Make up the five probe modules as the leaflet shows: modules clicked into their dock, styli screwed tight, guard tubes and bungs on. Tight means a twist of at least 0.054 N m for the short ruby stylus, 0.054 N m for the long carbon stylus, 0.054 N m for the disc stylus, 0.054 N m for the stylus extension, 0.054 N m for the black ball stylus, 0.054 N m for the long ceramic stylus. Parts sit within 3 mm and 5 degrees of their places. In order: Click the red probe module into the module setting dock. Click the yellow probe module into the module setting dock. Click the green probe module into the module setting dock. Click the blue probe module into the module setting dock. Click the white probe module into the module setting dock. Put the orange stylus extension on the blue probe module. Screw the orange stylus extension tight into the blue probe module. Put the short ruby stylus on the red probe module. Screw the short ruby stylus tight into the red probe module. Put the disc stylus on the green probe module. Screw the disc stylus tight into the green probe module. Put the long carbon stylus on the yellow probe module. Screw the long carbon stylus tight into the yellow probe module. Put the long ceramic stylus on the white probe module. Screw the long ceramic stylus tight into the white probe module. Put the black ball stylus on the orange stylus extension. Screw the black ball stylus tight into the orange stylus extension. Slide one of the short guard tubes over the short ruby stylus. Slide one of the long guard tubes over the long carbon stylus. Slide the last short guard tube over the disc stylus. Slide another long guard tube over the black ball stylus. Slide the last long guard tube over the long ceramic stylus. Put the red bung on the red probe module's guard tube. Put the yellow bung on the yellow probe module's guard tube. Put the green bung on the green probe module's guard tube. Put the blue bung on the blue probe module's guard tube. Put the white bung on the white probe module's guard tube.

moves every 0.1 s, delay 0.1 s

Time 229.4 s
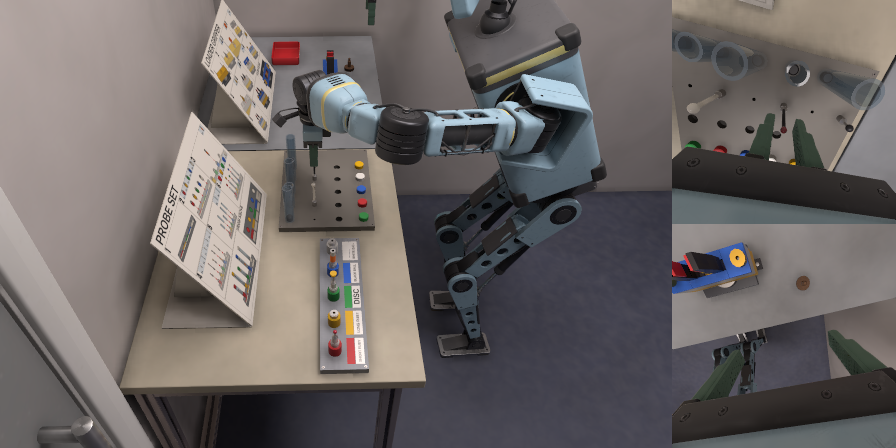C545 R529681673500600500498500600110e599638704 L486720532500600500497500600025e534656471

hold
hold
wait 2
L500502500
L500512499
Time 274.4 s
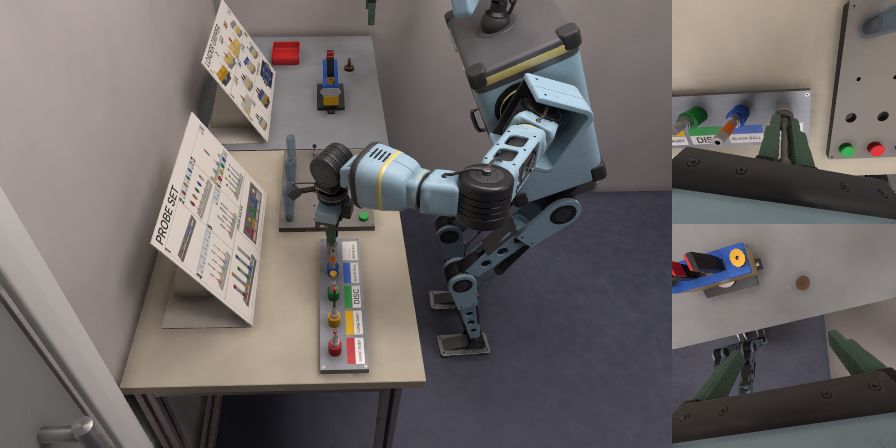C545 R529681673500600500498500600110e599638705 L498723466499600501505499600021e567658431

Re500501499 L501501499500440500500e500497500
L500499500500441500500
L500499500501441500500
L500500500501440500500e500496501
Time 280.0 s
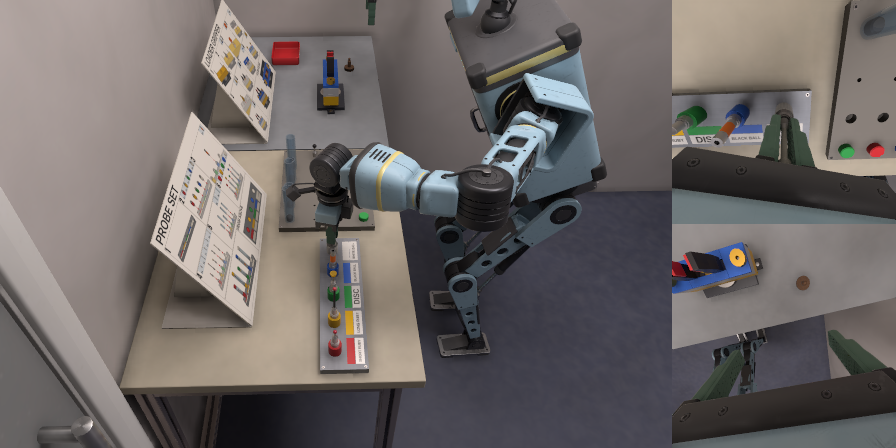C545 R529681673500600500498500600110e598639705 L498723466500600501528499596011e567659430

hold
L500500500500475501514
L500500500500451501507
L500500500500441501500e500497499
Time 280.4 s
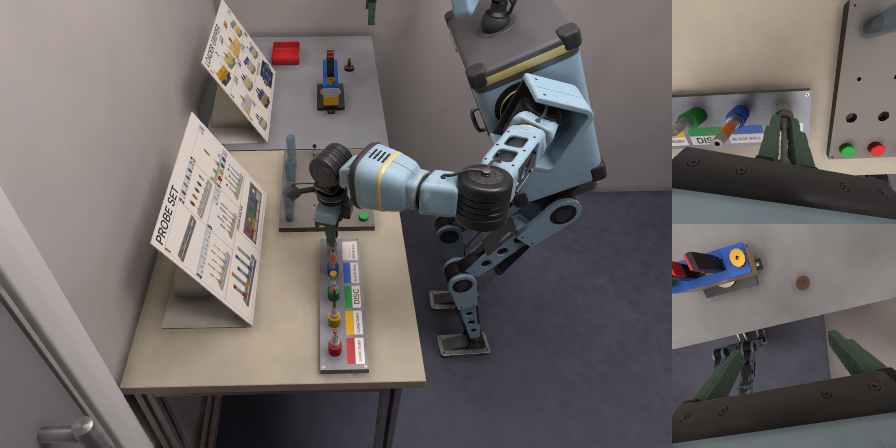C545 R529681673500600500498500600110e598639705 L498723466499600501505499600025e567660430

L500500500500440500500
L500499500500440500500
L500500500501441500500e500499499
L500500500501441500500
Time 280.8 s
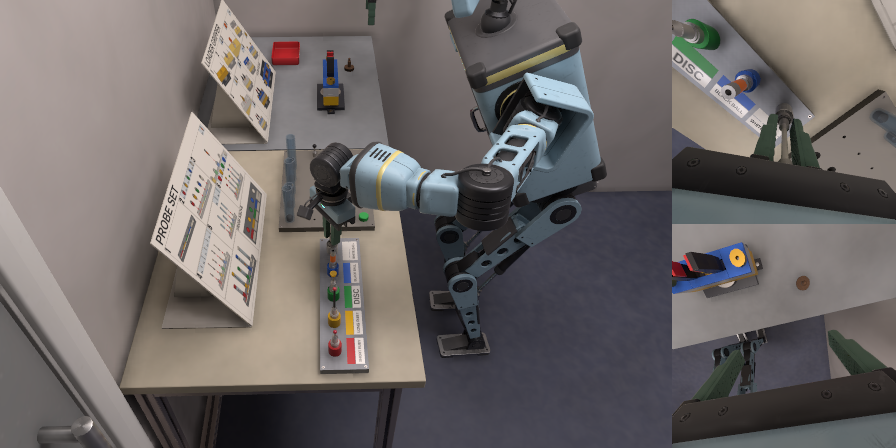C545 R529681673500600500498500600110e598638705 L498723466499600500426499567018e567659430

L500500500500440500500e500497500
L500500500500440500500
Re500499499 L500500500500440501500e500496500
L500501500501440500500
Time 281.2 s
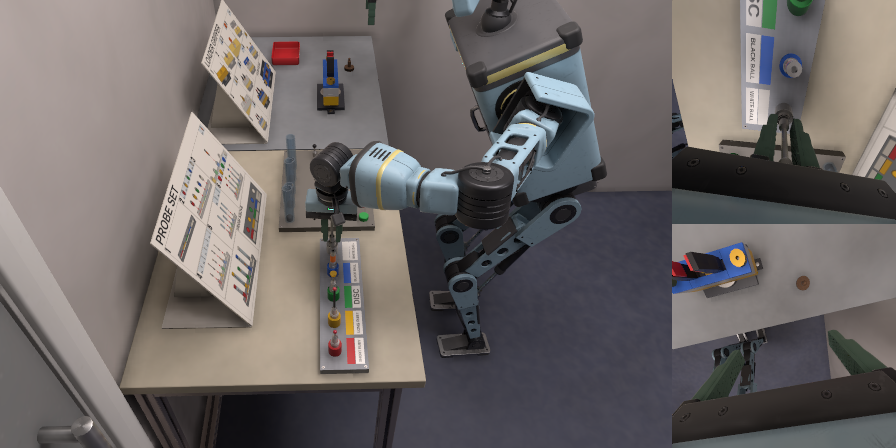C545 R529681673500600500498500600110e599638705 L498723466499600500401499485018e567658431

L500499500501441500500
L500499500500441500500e500497501
L500501500500441500500
L500500501500440500500
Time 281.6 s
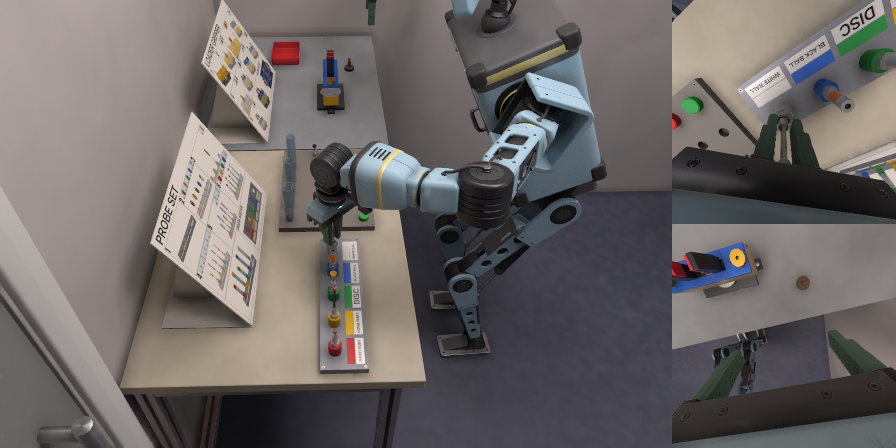C545 R529681673500600500498500600110e599638704 L498723466499600500449499414018e567657431

L500500500501440500500e501498500
L500500500501441500500
L500500500500441500500
L500500500500440500500e500496501
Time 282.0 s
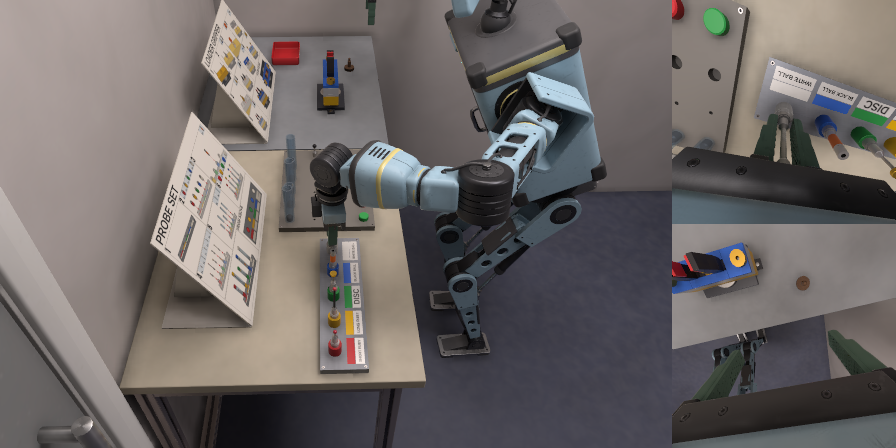C545 R529681673500600500498500600110e599638704 L498723466499600501533501406018e567657431

L500500501500440500500
L500500501501441500500
L500501500501441500500e501498500
L500500499500440500500
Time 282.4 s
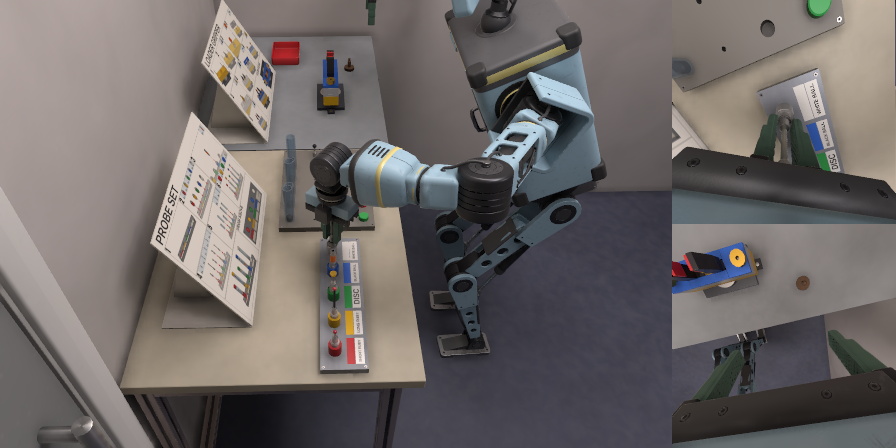C545 R529681673500600500498500600110e599638704 L498723466499600501594501466018e567655431

L500499500500440500500
L500500500501441500500e499498501
L500501500501445500482
L500500500500465500500
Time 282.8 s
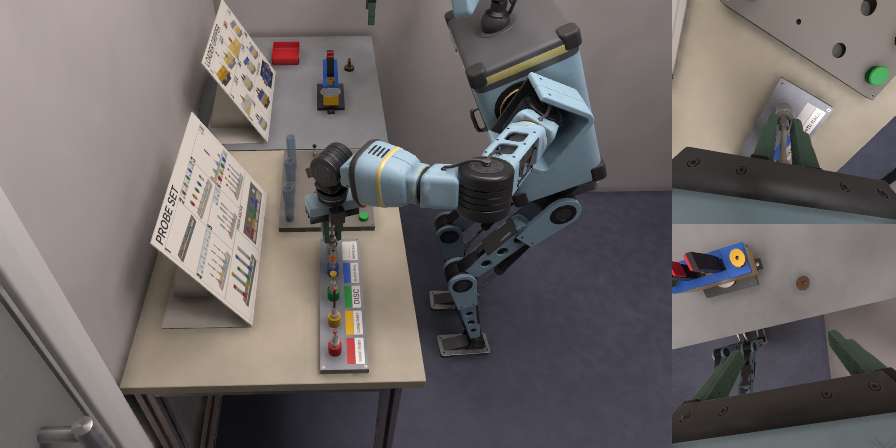C545 R529681673500600500498500600110e599638704 L498723466499600501586501550016e567655431

L500499500500487500500
hold
L500499500500504500500
L500499500500524500500
